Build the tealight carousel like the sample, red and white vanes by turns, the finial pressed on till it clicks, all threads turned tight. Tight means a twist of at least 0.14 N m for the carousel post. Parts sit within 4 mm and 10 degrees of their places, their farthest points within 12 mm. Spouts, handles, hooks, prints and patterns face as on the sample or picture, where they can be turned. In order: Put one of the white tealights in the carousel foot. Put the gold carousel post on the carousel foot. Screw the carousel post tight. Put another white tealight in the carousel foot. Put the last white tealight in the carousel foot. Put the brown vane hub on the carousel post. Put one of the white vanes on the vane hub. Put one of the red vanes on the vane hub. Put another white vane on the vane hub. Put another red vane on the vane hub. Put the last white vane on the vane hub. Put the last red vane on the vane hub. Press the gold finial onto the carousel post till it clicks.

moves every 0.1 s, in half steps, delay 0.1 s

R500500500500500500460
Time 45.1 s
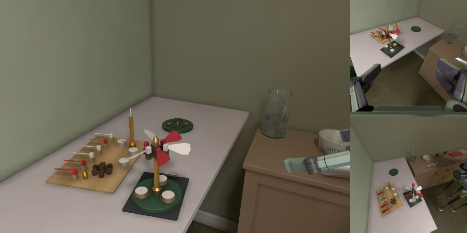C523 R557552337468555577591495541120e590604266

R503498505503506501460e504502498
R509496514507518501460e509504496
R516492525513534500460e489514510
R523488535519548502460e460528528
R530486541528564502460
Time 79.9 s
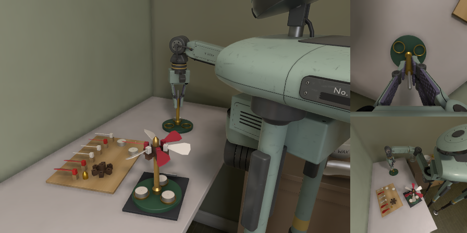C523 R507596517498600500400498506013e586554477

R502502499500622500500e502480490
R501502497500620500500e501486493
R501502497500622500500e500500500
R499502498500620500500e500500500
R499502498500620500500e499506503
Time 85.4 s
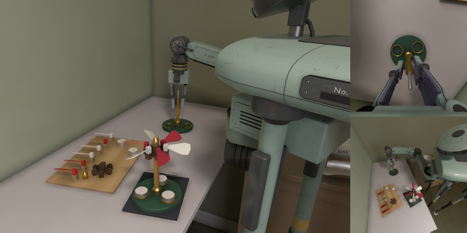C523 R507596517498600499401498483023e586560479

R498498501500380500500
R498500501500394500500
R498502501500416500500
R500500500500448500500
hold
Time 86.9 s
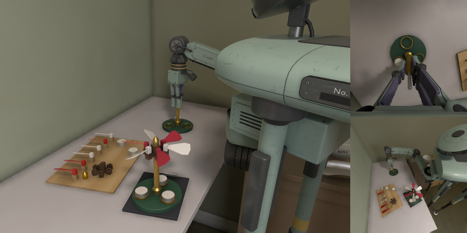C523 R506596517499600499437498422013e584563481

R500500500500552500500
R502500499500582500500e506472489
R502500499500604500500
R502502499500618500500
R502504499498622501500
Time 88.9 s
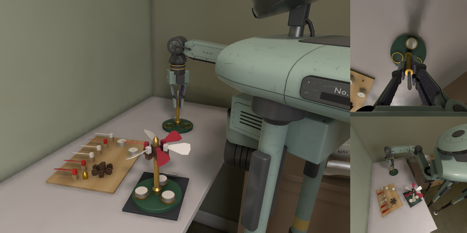C523 R506596517501600501600499504013e585550476

R498510501499618498500e498510505
R498510501500620500500e497506504
R498510501498622501500e499504503
R498510501498620501500e501504502
R498510501498618501500e501496497
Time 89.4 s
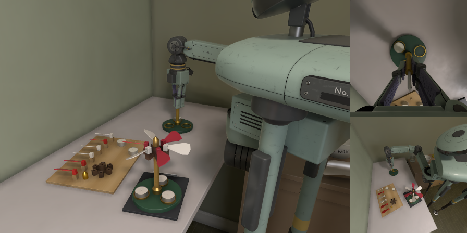C523 R506596517501600499550499413013e584550476

R498510501498604501500e501486493
R500510500500586500500
R500510500499552498500
hold
hold
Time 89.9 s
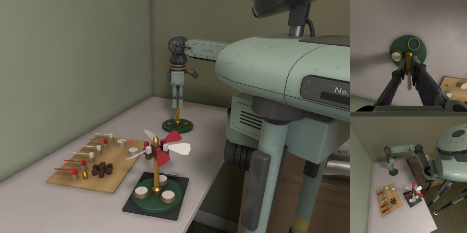C523 R506596517500600499490499400013e584546474

hold
R500502500500500500500
hold
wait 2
R498502501500500500510
hold
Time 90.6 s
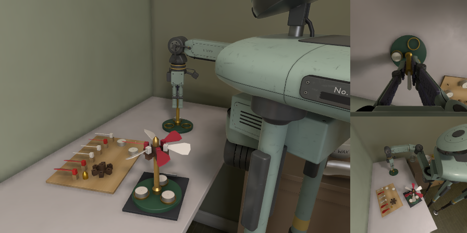C523 R506597517500600499490499401014e584546474

R500500500
hold
R500500500500492500500
R500502500498468501500
R498504501498442501500
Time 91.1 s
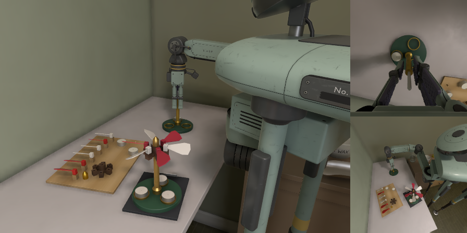C523 R506597517500600499499499400023e584547474

R500502500500414500500
R499498498500398500500
R499496498500390500500
R499498498500390500500
R499500498502388499500
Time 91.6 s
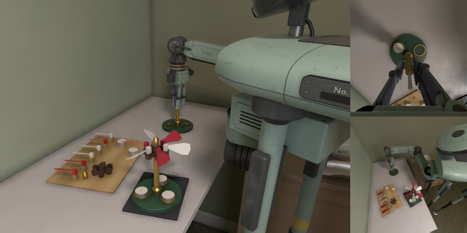C523 R506596517501600499576499435023e584553478

R499502498500386500500
R499500498500386500500e498534514
R502500499500390500500e502512504
R502500499500388500500e504500498
R502500499500388500500
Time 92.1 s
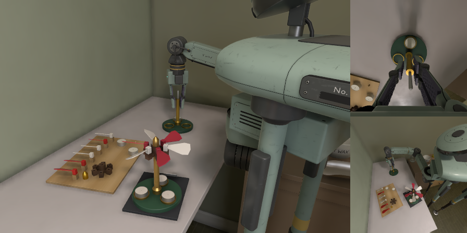C523 R506596516501600500595499531023e585558479

R502500499500388500500e504504500
R502502499500388500500e505498497
R502500499500386500500
R501500502500386500500e505496496
R501500502500390500500
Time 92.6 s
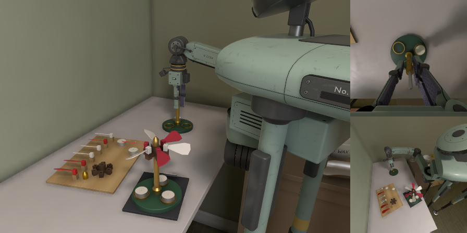C523 R506597516500600501524499597023e585559479

R503500501500388500500e503508501
R501502502500388500500e504498498
R501500502500390500500
R500498500500410500500
R500500500500430500500e500502500
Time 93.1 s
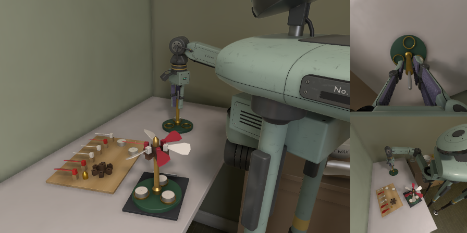C523 R507597517499600501430498572023e586561480

R501502502500462500500
R500500500500486500500
hold
hold
R500500500500502500477
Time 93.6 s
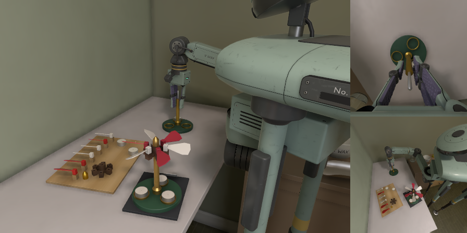C523 R507597517499600501422498563023e586560479

hold
hold
hold
hold
hold
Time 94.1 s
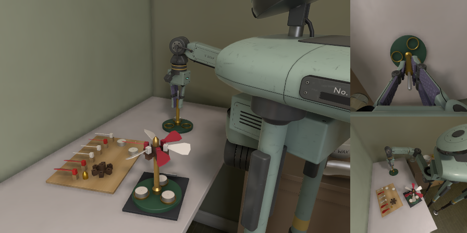C523 R507597517499600501423498564013e586560479

hold
hold
R500500500500506500500
R500500500500528500500
R500500500500556500500
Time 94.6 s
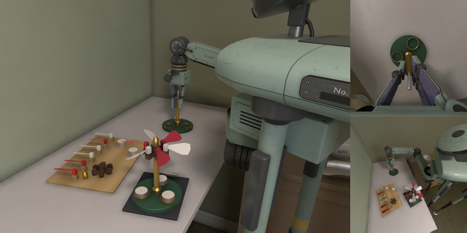C523 R507597517499600501428499570013e586559479

R501500497500584500500
R501500497500602500500
R499502498500612500500
R499504498502614499500e499460483
R499508498502612499500e498480492
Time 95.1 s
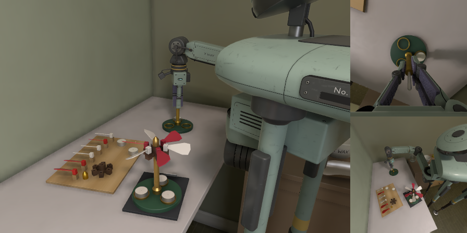C523 R507597516500600501510499600013e586552476

R499510498500610500500e497496499
R499510498500612500500e496492497
R499510498500614500500e496500502
R499510498500612500500e496500502
R497510499499612498500e495506504
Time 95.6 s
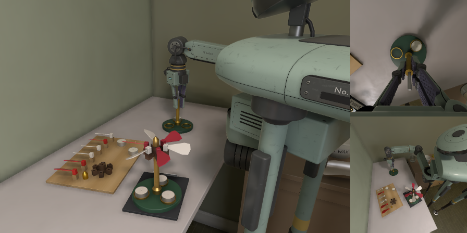C523 R506597516501600501589499545013e585550476

R498510501499612498500e495504504
R498510501500612500500e497504504
R498510501500612500500e497504504
R498510501498612501500e498500501
R498510501498612501500e500510504
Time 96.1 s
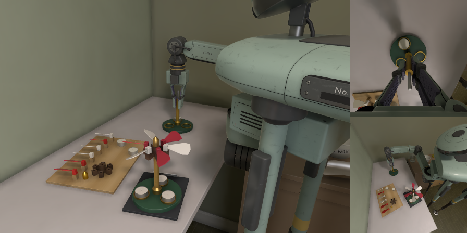C523 R506597517501600500585499448013e584550476

R498510501500612500500e501506502
R498510501499614498500e500492496
R500500500500468500500e500500500
hold
hold
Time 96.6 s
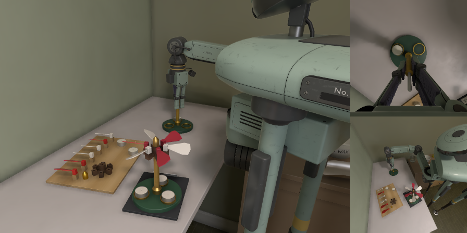C523 R506597517501600499566499425013e584550476

hold
hold
R498500501500528500500
R500502500500556500500e500500500
R500504500500564500500e503512505
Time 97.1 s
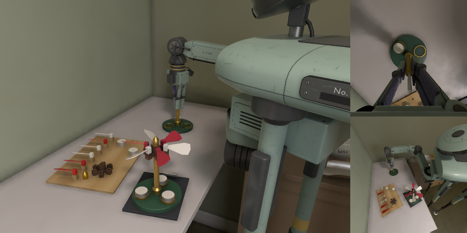C523 R506597517501600499554499416013e584550476

R500506500500552500500
R500506500500530500500
R500506500500512500500
hold
hold
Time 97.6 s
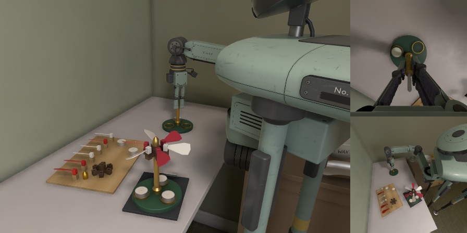C523 R506597517501600499532499405013e585550476

R500506500500520500500
R500508500500540500500
R500508500500544500500
R500508500498536501500
R500508500498522501500
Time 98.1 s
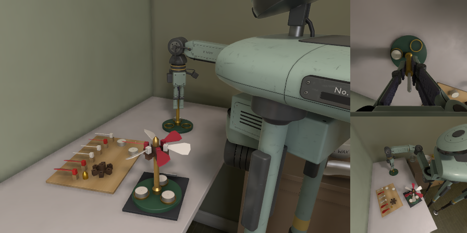C523 R506597517500600499504499400013e585548475

hold
hold
R500500500500500500500
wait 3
R500500500500500500510
hold
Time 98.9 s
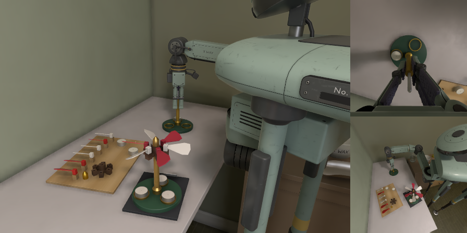C523 R506597517500600499503499400013e585547474

hold
hold
R500502500500498500500
R500502500500480500500
R500502500499458498500
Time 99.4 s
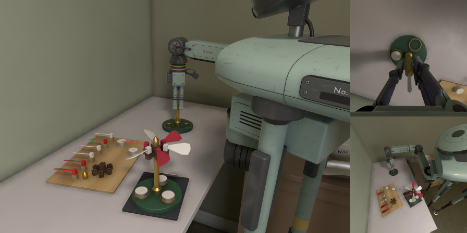C523 R506597517500600499504499400023e585548475

R498500501499444498500
R498498501500442500500
R500498500500460500500
R500500500500482500500
hold
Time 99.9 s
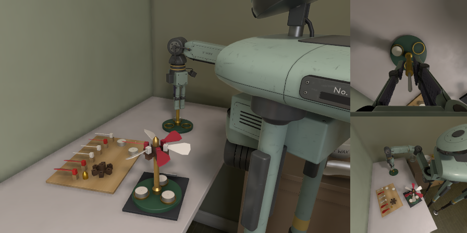C523 R506597517501600499544499410023e584551476

R500500500
R500500500500500500477
hold
R500500500
hold
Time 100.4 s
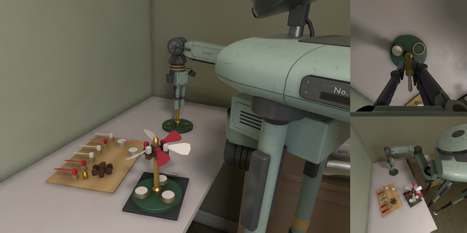C523 R506597517501600499545498411014e584551476

hold
hold
hold
hold
R500500500500502500500
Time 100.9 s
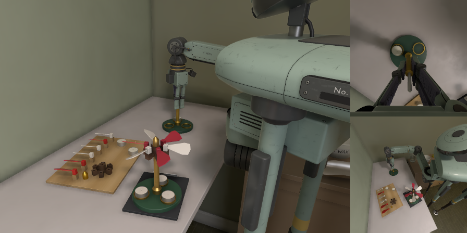C523 R506597517501600499545499410013e585551476

R500500500500520500500
R500502500500540500500
R500504500500548500500
R500506500500544500500
R500506500500528500500
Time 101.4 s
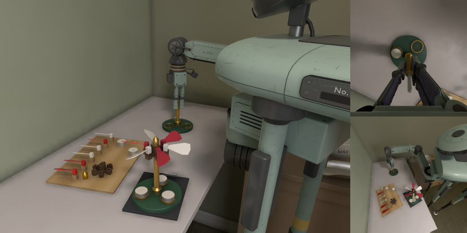C523 R506597517500600499516499401013e585548475

R500506500500512500500
hold
hold
R500500500
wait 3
R500502500500500500536
hold
